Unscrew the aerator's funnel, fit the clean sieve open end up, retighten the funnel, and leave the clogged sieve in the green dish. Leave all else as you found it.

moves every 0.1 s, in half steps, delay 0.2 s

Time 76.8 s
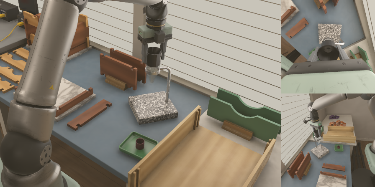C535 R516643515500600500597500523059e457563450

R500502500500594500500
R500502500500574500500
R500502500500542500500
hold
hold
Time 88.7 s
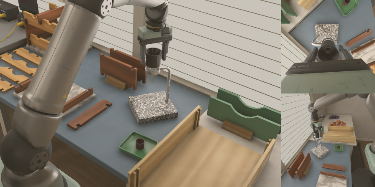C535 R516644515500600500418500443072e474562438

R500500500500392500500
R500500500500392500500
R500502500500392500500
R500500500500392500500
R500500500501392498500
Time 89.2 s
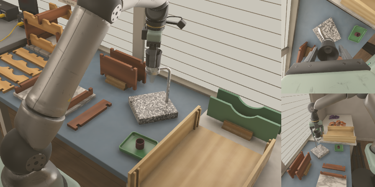C535 R516644515500600500498500400072e479563435

R500500500501394498500
R500500500500408500500
R500500500500428500500
R500500500500458500500
hold
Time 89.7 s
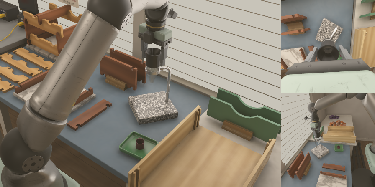C535 R516644515500600500581500441072e484565432

hold
hold
R500500500500500500460
R500500500500500500460
R500500500500500500460
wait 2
R498500499500500500460
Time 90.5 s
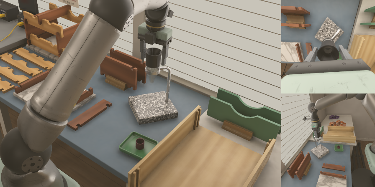C535 R516644515500600500587500451072e486565432

R500500500500500500490
R500500500500500500490
R500500500500506500490
R500500500500536500500
R500500500500570500500
R500500500500592500500
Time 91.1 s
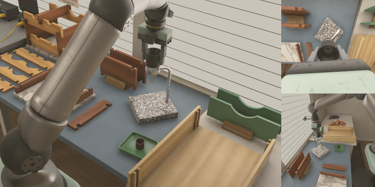C535 R516644515500600500584500446059e485565432

R500500500500602500500
R500500500500606500500
R500500500500608500500
R500500500500608500500
R500500500500608500500
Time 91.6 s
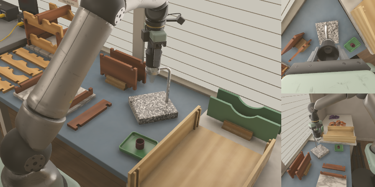C535 R516644515500600500508500400059e479563435

R500500500500608500500
R500500500500608500500
R500500500500608500500
R500500500500610500500
R500500500500608500500
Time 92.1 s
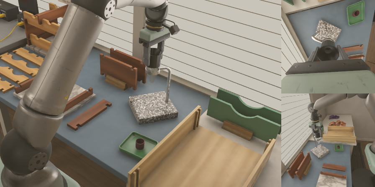C535 R516644515500600500424500435059e474562438

R500500500500608500500
R500500500500608500500
R500500500500608500500
R500500500500608500500
R500500500500608500500
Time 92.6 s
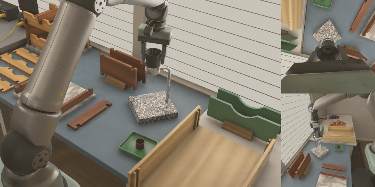C535 R516645515500600500410500543059e468561442

R500500500500608500500
R500500500500608500500
R500500500500608500500
R500500500500610500500
R500500500500610500500
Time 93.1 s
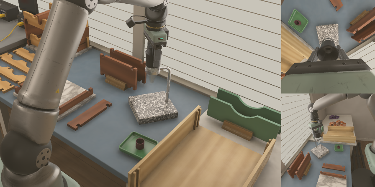C535 R516645515500600500492500600059e463562445

R500500500500608500500
R501500498500608500500
R501500498500608500500
R500500500500608500500
R500500500500606500500
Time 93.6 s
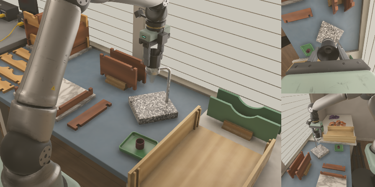C535 R516645515500600500582500557059e458563449

R500500500500598500500
R501500498500588500500
R501500498500562500500
R501500498500538500500
R500500500500530500500
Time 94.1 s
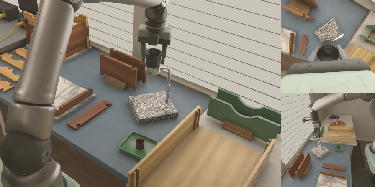C535 R516645515500600500595500469059e454564452

R500500500500530500500
R500500500500530500500
R501500498500528500500
R500500500500518500500
hold
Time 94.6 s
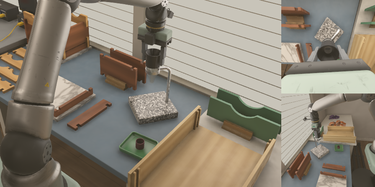C535 R516645515500600500585500447059e453565453

hold
R500500500500506500522
hold
hold
hold
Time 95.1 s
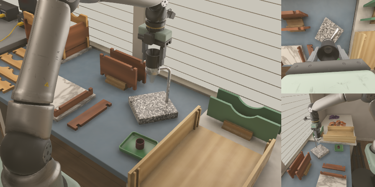C535 R516645515500600500582500442072e452565454

R500498500
R500480500
R501456498
R497430495500498500500
R492416488504494498503
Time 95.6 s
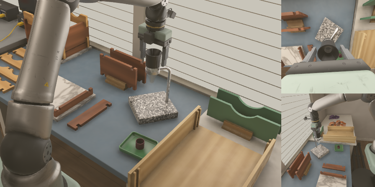C535 R516642515500600500581500441080e452564452

R478428470508484494500
R467448450512474489505
R461464442513468488500
R462472440513468488500
R462474443512470486500
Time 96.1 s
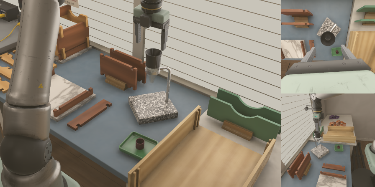C535 R511625508505600507587499451086e447555439

R463474446512472486504
R470480458508478488500
R480488472504484493500
R489494488503492497500
hold
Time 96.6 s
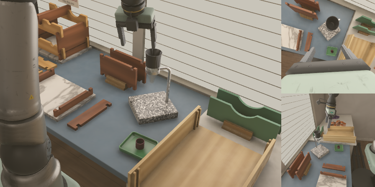C535 R501617493514597521597491477090e442544406

R500500500
hold
hold
hold
hold
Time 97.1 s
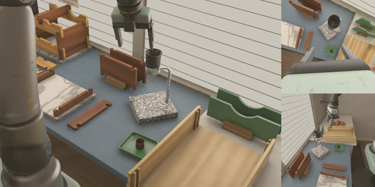C535 R500617491514596522597490479090e442544405

hold
hold
hold
hold
hold
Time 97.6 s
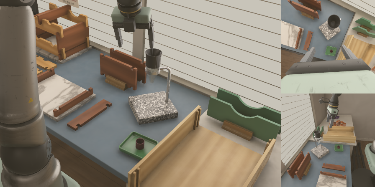C535 R500617491514597522597491479090e442544405

done
